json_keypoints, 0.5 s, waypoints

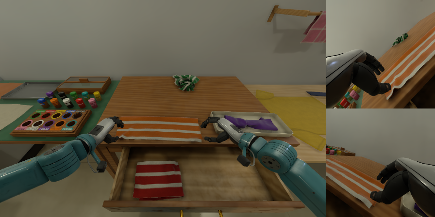R 486 -180 895, 33 56 -76, 87 13 47, 36, tips 15 22 124, 21 72 125, 4 73 125. L 488 190 893, 48 -16 -86, -84 20 -50, 36, tips 15 -21 124, 21 -72 125, 4 -72 125. Base. Head 0 42. Camera 176 0 1309, 74 0 -67, 0 -100 0
{"right": {"points": [446.5, -246.3, 986.8, 461.7, -183.1, 882.1, 510.5, -176.0, 908.4], "thumb": [15.1, 21.6, 124.1], "index": [21.0, 72.4, 125.5], "middle": [4.5, 72.5, 125.0]}, "left": {"points": [430.9, 209.8, 996.5, 464.9, 195.9, 878.8, 511.9, 184.8, 907.0], "thumb": [14.6, -21.3, 124.2], "index": [20.9, -72.1, 125.1], "middle": [4.0, -72.3, 125.4]}, "base": [0.0, 0.0, 0.000], "head": [0.001, 0.734]}

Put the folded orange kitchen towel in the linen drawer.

{"right": {"points": [499.3, -185.8, 1033.8, 471.7, -159.0, 916.3, 524.8, -133.1, 924.9], "thumb": [15.2, 19.4, 124.0], "index": [21.0, 73.9, 125.4], "middle": [4.5, 74.3, 124.9]}, "left": {"points": [501.1, 182.9, 1038.3, 498.5, 180.1, 914.7, 545.3, 145.6, 929.0], "thumb": [14.7, -19.1, 124.1], "index": [20.9, -73.8, 125.0], "middle": [4.0, -74.0, 125.4]}, "base": [0.0, -0.1, 0.000]}
